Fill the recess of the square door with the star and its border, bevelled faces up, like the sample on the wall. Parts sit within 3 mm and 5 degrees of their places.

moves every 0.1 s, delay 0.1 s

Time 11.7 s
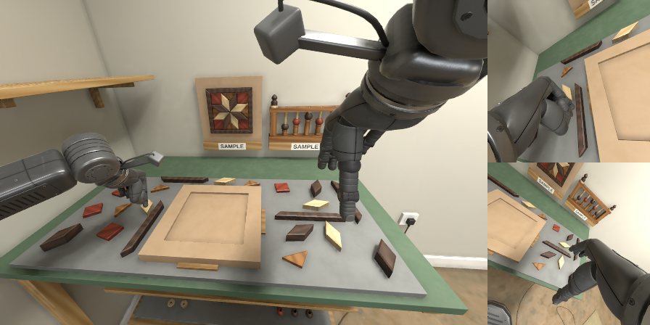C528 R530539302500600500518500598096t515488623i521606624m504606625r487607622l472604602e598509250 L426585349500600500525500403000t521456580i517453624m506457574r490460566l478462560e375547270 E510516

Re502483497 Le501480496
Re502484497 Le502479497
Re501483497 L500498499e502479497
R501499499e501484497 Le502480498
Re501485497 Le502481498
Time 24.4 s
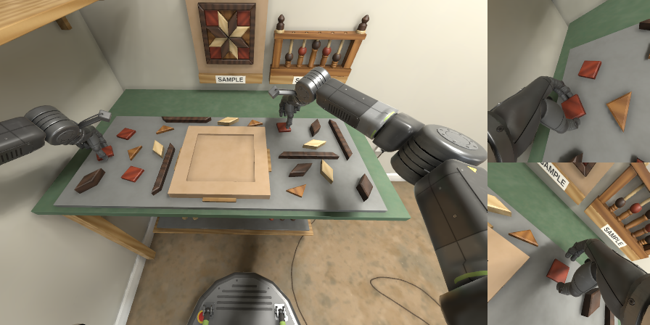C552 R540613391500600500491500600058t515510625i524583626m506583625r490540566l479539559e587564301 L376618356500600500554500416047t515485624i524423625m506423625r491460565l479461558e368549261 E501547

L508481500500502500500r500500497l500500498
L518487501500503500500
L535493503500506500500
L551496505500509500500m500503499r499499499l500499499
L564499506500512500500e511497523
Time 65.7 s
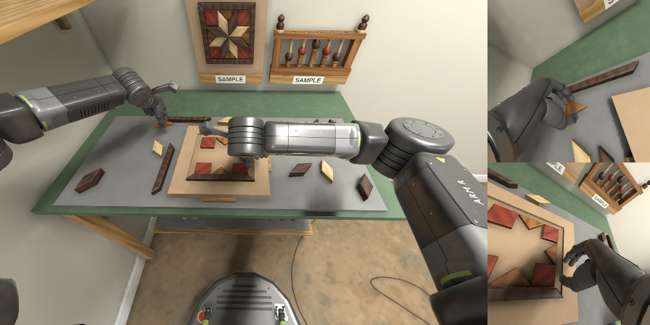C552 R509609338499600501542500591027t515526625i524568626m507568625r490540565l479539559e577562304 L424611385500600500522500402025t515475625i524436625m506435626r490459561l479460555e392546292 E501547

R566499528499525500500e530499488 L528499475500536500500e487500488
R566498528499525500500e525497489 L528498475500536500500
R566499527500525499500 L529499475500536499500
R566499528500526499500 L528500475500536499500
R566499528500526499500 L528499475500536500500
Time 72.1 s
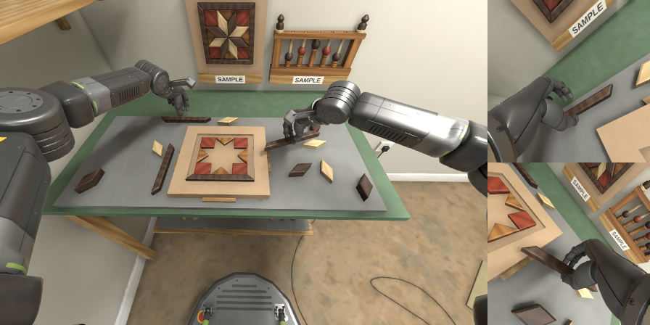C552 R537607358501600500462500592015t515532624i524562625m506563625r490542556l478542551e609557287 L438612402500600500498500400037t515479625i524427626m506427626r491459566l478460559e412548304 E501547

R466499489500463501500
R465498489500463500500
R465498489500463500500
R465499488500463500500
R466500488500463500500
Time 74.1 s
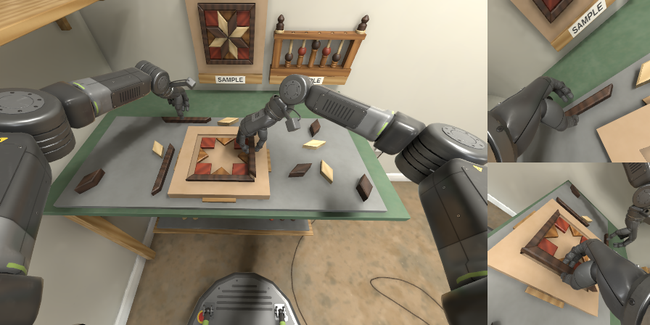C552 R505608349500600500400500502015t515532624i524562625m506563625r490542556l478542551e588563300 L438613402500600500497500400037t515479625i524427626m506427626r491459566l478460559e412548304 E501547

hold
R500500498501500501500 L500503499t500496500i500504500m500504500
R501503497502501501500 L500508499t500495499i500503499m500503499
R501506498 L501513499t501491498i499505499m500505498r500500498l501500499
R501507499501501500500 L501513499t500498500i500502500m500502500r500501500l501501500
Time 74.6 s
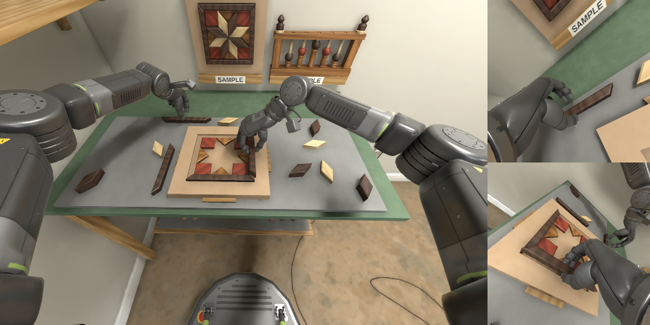C552 R506609349499600501400499503015t515532624i524562625m506563625r490542556l478542551e589564300 L438615402500600500498500400031t515476625i524430626m506430626r491459566l478460559e413549304 E501547

R499506499 L501511498t500496500i500503500m500502500r500500499
R498505499 L500506498500499500500t500493498i500504499m500504499r499500497l500500498
R498504499 Lt500502500i500499500m500500501r499500501l500500501
R499505499 L500500499i500498501m500499501r500500502
L501499499i500498501
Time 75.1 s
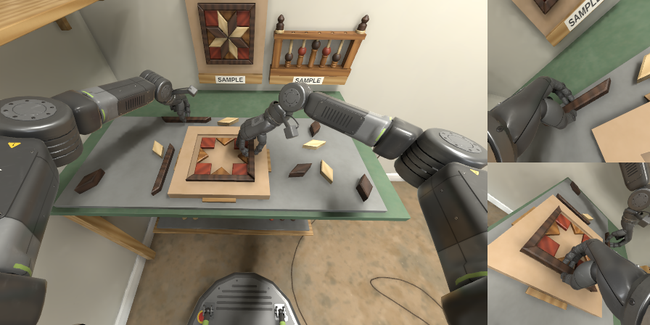C552 R505613349499600502400499504015t515532624i524562625m506563625r490542556l478542551e588565300 L438619402500600500498500400020t515469623i524434625m506434625r490460564l479461558e413552305 E501547

hold
hold
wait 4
L501498498
hold
hold
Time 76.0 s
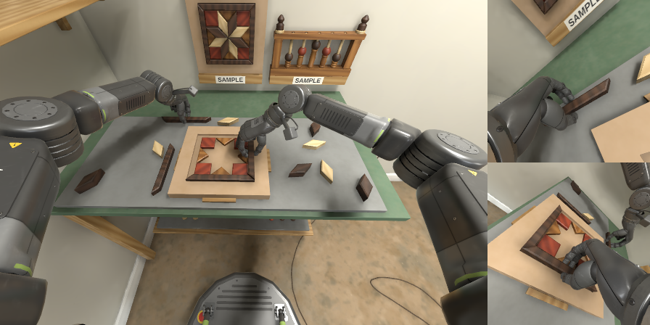C552 R505614349499600502400499504015t515532625i524562625m506563625r490542556l478542551e588566300 L439620402500600500498500400027t515474624i524432626m506432626r490459566l479461560e414552305 E501547

hold
Rt501505499i499497499m500497499 L500494499
Rt500501500i500499500m500499500 L500489499
Rt500499500i500501500m500501500 L500484499
Rt500499500i500502500m500502500 L501483499
R501497499t500499500i500503500m500503500 L501485499
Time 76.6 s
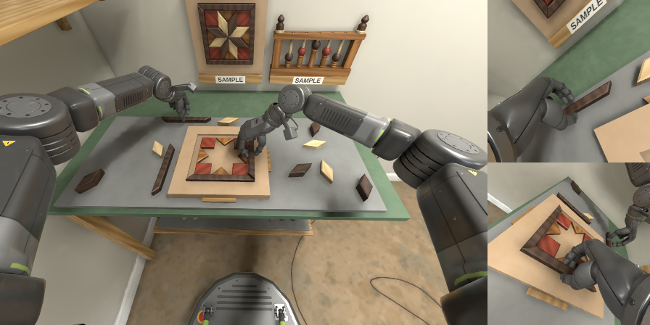C552 R505614349499600502400499504018t515530625i524562625m506563625r490542556l478542551e588566300 L438615402500600500498500400027t515474624i524432626m506432626r490459566l479461560e413551305 E501547

R501494499t500498500i500504500m500503500 L500491499
R501490499t500492499i500509500m500508500r500500503l500498502 L499496500500501500500
R503489500500501500500t500488499i500511500m500511500r500499504l501497503
R513490502500506500500i500508500m500508500r500497504l500499504
R525493506500512500500r500499505l500500503
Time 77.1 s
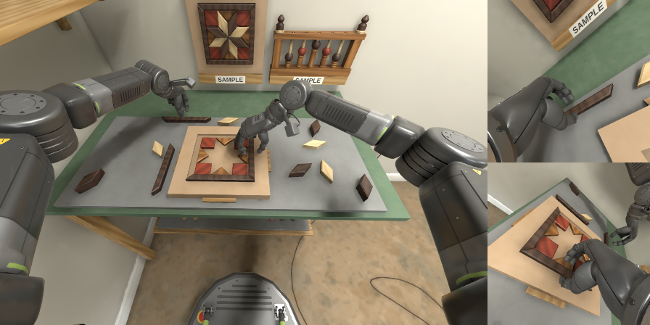C552 R506610349499600502400499505038t515521624i524574625m506574625r490541559l479539554e589565300 L438613403500600500497500400027t515474624i524432626m506432626r490459566l479461560e413549304 E501547

R541496511500519500500l500500502e530494485
R553498514500524500500r500500504l501500502e535493480
R564499517499529500500r500500502e538494475
R566499518499530501500r500500502l500500502e535495474
R566501518500531500500l500500502e531495475
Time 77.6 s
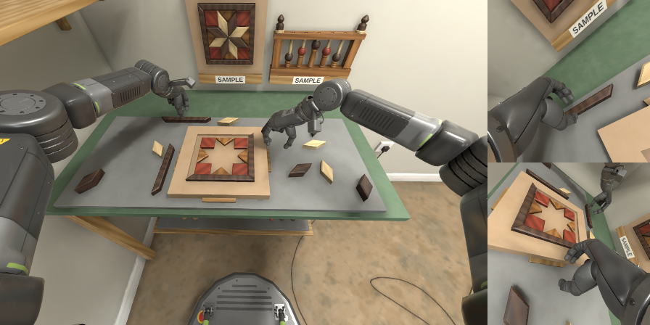C552 R530609356500600501410499543043t515517624i524576625m506576625r490540565l479540557e603562291 L438613403500600500497500400027t515474624i524432626m506432626r490459566l479461560e412549305 E501547

R565502519500531500500e526495477
R560504517500528500500e520496481
R552506514500524500500l501500501
R536506509500517499500 L500499499
R523505506500511499500
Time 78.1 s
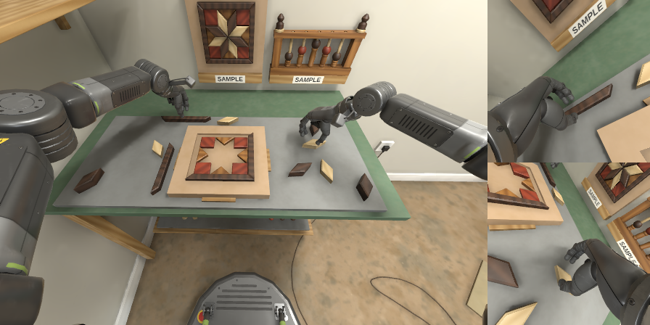C552 R560611364499600501440499580043t515517624i524576625m506576625r490540566l479539559e616559280 L438612402500600500497500400027t515474624i524432626m506432626r490459566l479461560e412549304 E501547

R509502503500505499500
hold
R499498499500500500500
hold
hold
L500503498
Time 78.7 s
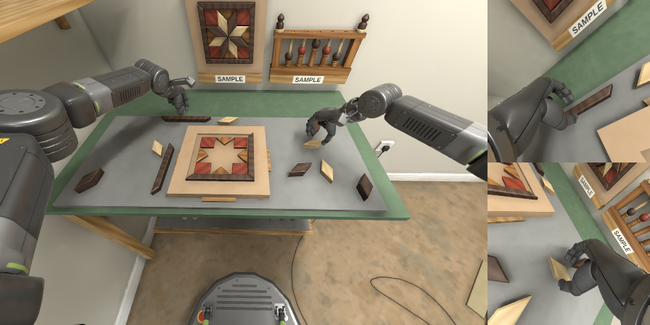C552 R564612366500600500445500584043t515517624i524576625m506576625r490540566l479539560e617560278 L438612402500600500497500400027t515474624i524432626m506432626r490459566l479461560e412549304 E501547

L499508498
L499513498
L499513499e506505503
L500511499e506504502
L500506499
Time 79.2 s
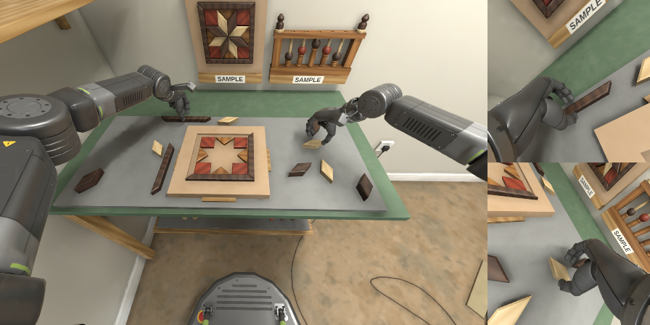C552 R564612366500600500445500584043t515517624i524576625m506576625r490540566l479539560e617560278 L438617402500600500497500400027t515474624i524432626m506432626r490459566l479461560e413551305 E501547

hold
hold
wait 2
L499499499
hold
hold
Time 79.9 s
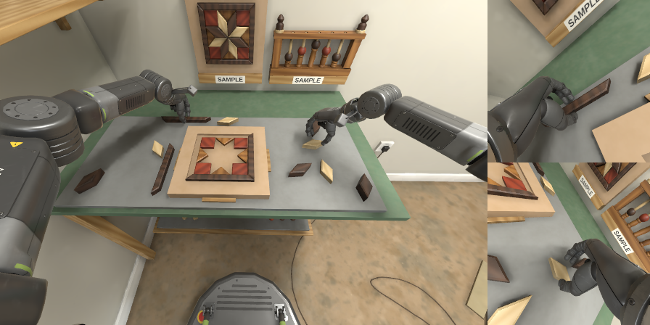C552 R564613366500600500445500584043t515517624i524576625m506576625r490540566l479539560e617560279 L438619403500600500497500400027t515474624i524432626m506432626r490459566l479461560e414552305 E501547

hold
Lt500496501i500506500m500506500
hold
Lt500495500i500506500m500506500
Lt500494500i500506500m500506500
Lt500498499i500506499m500501499
L499498498t500495499i500502499m500502499l500500499
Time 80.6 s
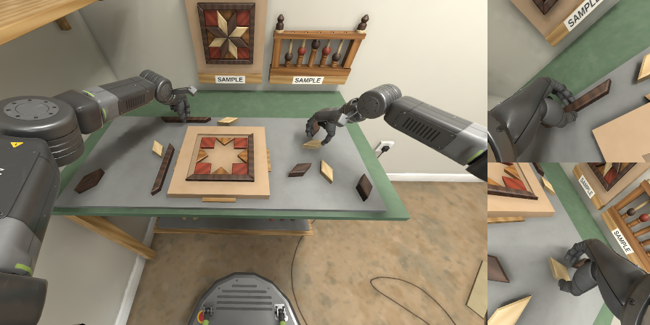C552 R564613366500600500445500584043t515517624i524576625m506576625r490540566l479539560e617560279 L438619403500600500497500400017t515470625i524439626m506439626r490459566l479461560e414552305 E501547

L499492498t501490497i499503498m500504498r500500498l500500498
L499483499t501487496i499504498m500505498r500500497l501500497
L500473499
L501470498i499506499m499506498r500500497l501499497
L505474495t501489497i499506498r500500497
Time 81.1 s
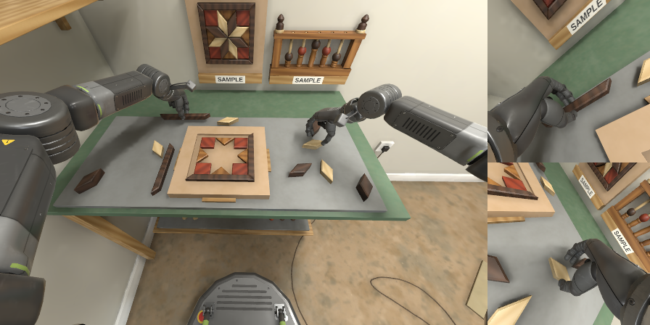C552 R564613366500600500445500584043t515517624i524576625m506576625r490540566l479539560e617560278 L438614402500600500497500400015t515469624i524439625m507439626r490460563l479461557e413549304 E501547

L512482491l500500498
L523491483m500506497r500500497l500500498
L535497476e498485498
L545499469r500499497l500499498e501482498
L550499465e507482501
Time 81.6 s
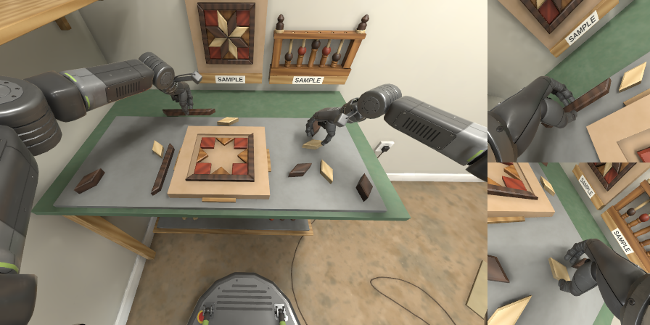C552 R564613366500600500445500584043t515517624i524576625m506576625r490540566l479539560e617560278 L447607397500600500497500400015t515469624i524439625m506439625r491460559l479460554e410542303 E501547

L554498463
L554499464499500500500r499499498l500499499
L548501468
L541502472
L528503480
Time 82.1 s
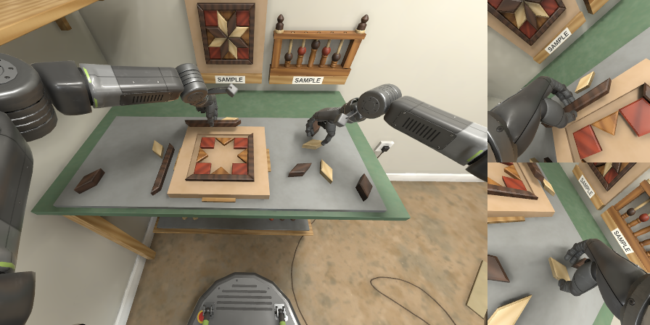C552 R564613366500600500445500584043t515517624i524576625m506576625r490540566l479539560e617560279 L473607380500600500497500400015t515469624i524439625m506439625r490458556l478459552e415535304 E501547

L517502487e510498503
L507502493
hold
L499499499
hold
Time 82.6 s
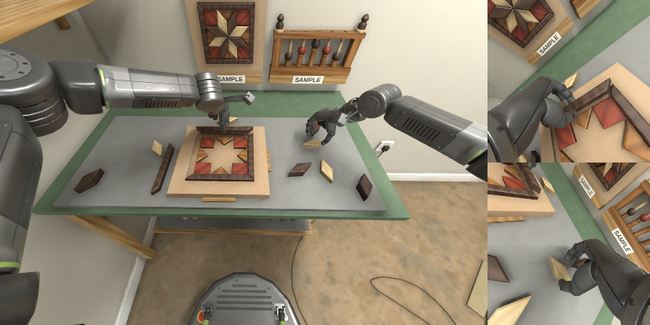C552 R564612366500600500445500584043t515517624i524576625m506576625r490540566l479539560e617560279 L481608374500600500498500400015t515469624i524439625m506439625r490458556l478459551e419534305 E501547

hold
R499503499 L499500500501500501500
R499508499 L499503500502499502500
R499513499 L499506500502499502500
R499513499 L499507499
R499510499 L499506498
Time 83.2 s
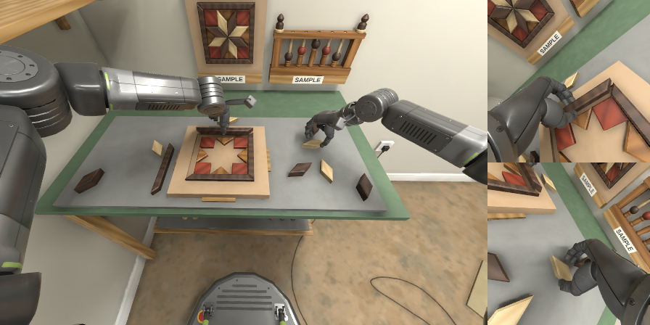C552 R564616366500600500445500584043t515517624i524576625m506576625r490540566l479539560e616561279 L481610374497600501498501400015t515469624i524439625m506439625r490458556l478459551e420535306 E501547

R499505499 L499504496
R499502499 L499504496
L499504498
R499499499
hold
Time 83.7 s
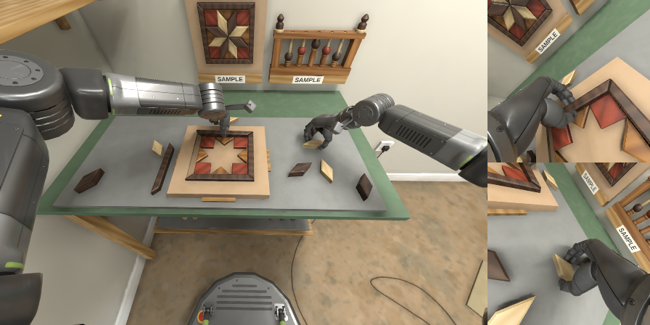C552 R564619366500600500445500584043t515517624i524576625m506576625r490540566l479539560e616562279 L481613373497600502498502400015t515469624i524439625m506439625r490458556l478459551e420536306 E501547

hold
hold
hold
R498498499
hold
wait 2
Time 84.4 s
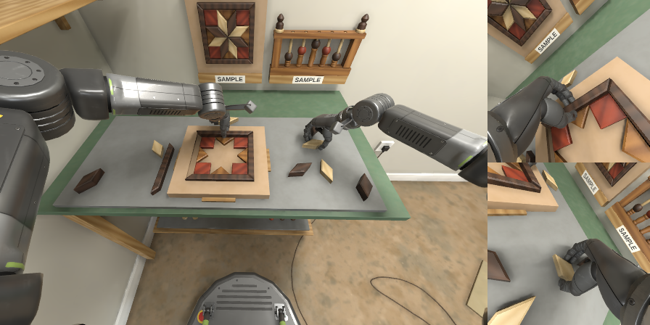C552 R563619366500600500445500584043t515517624i524576625m506576625r490540566l479539560e616562279 L481613373497600502498501400015t515469624i524439625m506439625r490458556l478459551e420537306 E501547

Rt500503500i500497500m500497500 Lt501491498i499505499m500504499r500499500
Rt500505500i500495500m500495500 Lt500497500i500502500m500501500
Ri500495500m500495500 Lt500501500i500499500m500499500r500501500
Rt500504500i500495500m500495500 Lt500501500r500501500
Rt500503500i500495500m500495500 L499497499t500501499i500498499m500498499
Rt500498500i500495500m500495500 L499494499t500502500i500497500m500498500
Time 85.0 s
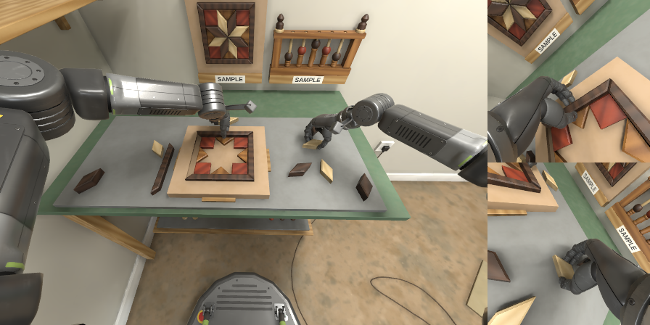C552 R563619366500600500445500584033t515522624i524570625m506570625r490540566l479539560e616562279 L481613373497600502498502400018t515471625i524438625m506438626r490459556l478459551e420537306 E501547

Rt501503499i500499499m500499499 L499490499500501500500t500503500i500495500m500495500r500501502l500501502
R499498498t501509499i499499499m500499499r500500497l500500498 L497489498500502500500r500501506l500501503
R499492499t501511498m500499499 L492491494500507500500m500497500
R499484499i500496500m500497499r500500497l501500497 L484494489500513500500l501501505e478493491
R498475499t500507499i500495499m500495499r500500497 L475496483499521500500r500500502
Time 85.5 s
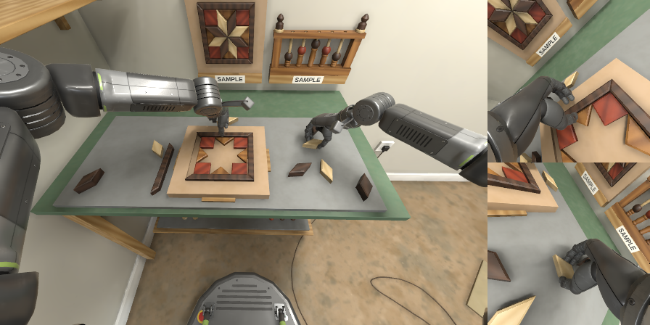C552 R563617366500600500445500584031t515523624i523570625m506569625r490540563l479539558e616562279 L479609372497600502492501400026t515474625i524433625m506433625r490460562l478460554e417535305 E501547

R497472498r500500497l501500498 L468498478499527500500r500500502l501501504
R492476498r500500497l500500498 L464499476499532500500r500500502l500500502
R485483497500499499500 L463499475499533500500r500500502
R472491495500498499500t501509499m500497499r500501497l500500498 L464499476499533499500r500500502
R460497493500497499500e488496514 L465500476499532499500
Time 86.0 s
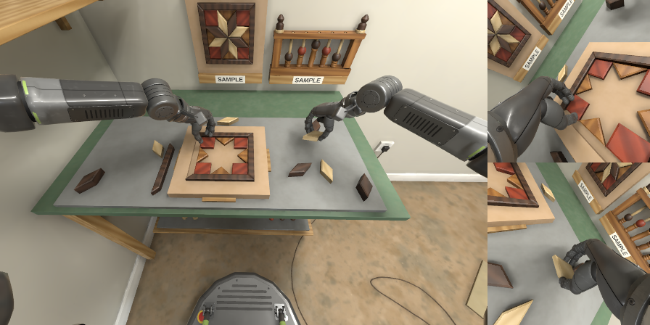C552 R559607365501600501444500583031t515522624i524568625m506568625r490540559l479540554e616558280 L464609361498600501445500416026t515474625i524433625m506433625r490460565l479461559e396534294 E501547

R448499490501496498500r500501498l500501498 L465499477499532500500e466525473
R438498489501495498500 L464499475499533500500
R432498487501495498500 L462500474499535500500
R430500486501495498500t500508498r499501499l500501499 L462502474499536499500
R430499487501495498500 L465503475500534499500
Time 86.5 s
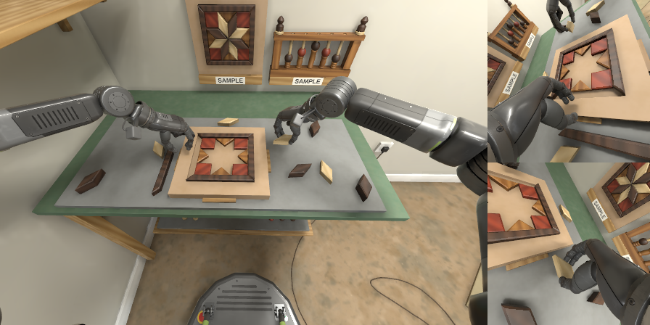C552 R531608361504600502438501579031t515523625i524568625m506569625r490541557l479541552e607558290 L446610350499600501409499459026t515474625i524433625m506433625r490460566l479461559e380546281 E501547

R429499487501494498500e455499529 L468506477500530500500
R433499488501495498500e454498526 L475507481500525501500
R440500488501496499500e456498521 L483506488499517500500
R454500491500497499500 L492503493499509500500
R470501493500497499500
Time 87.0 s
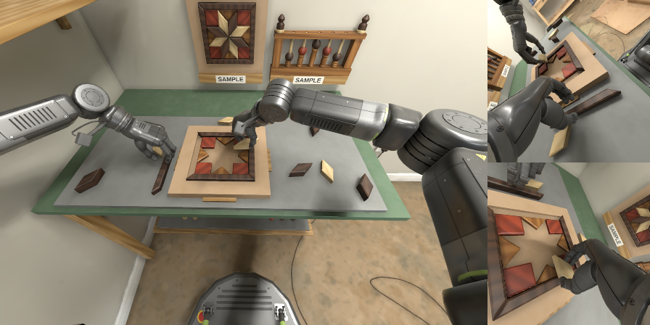C552 R498607355507600503432502573031t515523624i524568625m506569625r490542556l478541551e586557302 L433612341501600501400501500026t515474625i524433625m506433625r490460566l479461559e376551275 E501547

R484500496 L501500498500501501500
hold
hold
hold
hold
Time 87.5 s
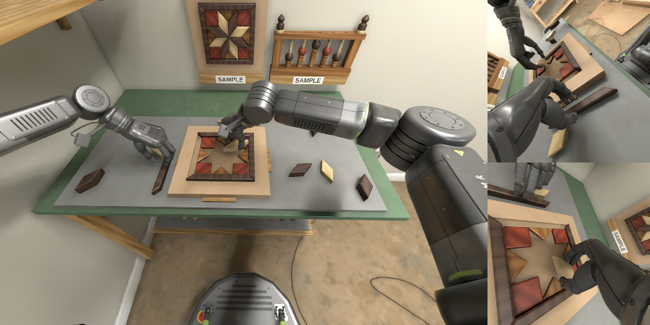C552 R492608354508600503431503572031t515523624i524568625m506569625r490542556l478541551e578557305 L432613340500600500400500502026t515474625i524433625m506433625r490460566l479461559e376551276 E501547

hold
hold
R502499499 L502499499
L502499500
R502499499
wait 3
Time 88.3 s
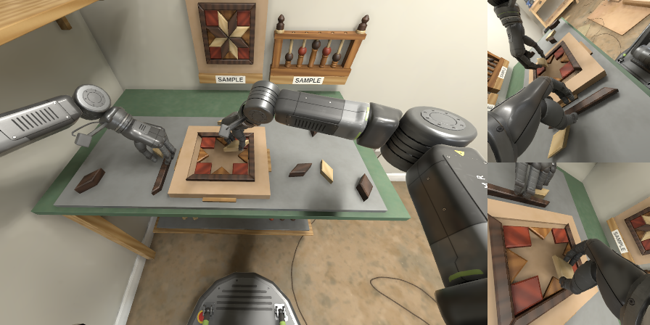C552 R492608354508600503431503572031t515523624i524568625m506569625r490542556l478541551e579557305 L433613341500600500400500502026t515474625i524433625m506433625r490460566l479461559e376551276 E501547

R501503499500501500500 L501503498
R500506499500501499500 L502508498500501501500
R498506499 L502512498e502502503
R497503498 L501512499e502502503
R499504498500500502500 L500510500e502502503
R501505499499500504500 L501506499
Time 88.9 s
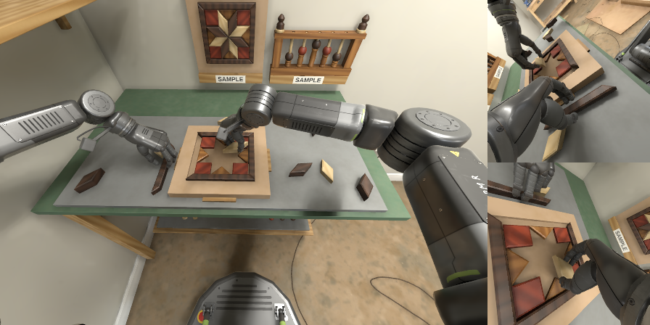C552 R491610354509600503431504573031t515523624i524568625m506569625r490542556l478541551e578558305 L433617340499600500400499503026t515474625i524433625m506433625r490460566l479461559e377552276 E501547

R504506500498500505500 L502502499
R505506501498500505500
R504504500499500504500
hold
L500499499
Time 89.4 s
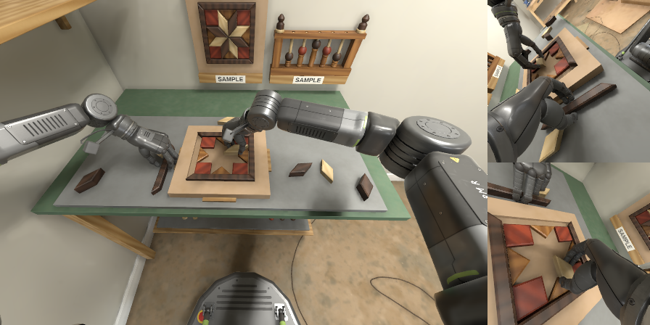C552 R492613354501600500431501572031t515523624i524568625m506569625r490542556l478541551e580562304 L433619340499600500400499503026t515474625i524433625m506433625r490460566l479461559e377553277 E501547

hold
hold
Rt501504499i500498500m500498499 Lt500494500i500504500m500505500
Rt501500500i500500501m500499500
Rt500499500i500501500m500501500 Lt500495500i500505500m500505500
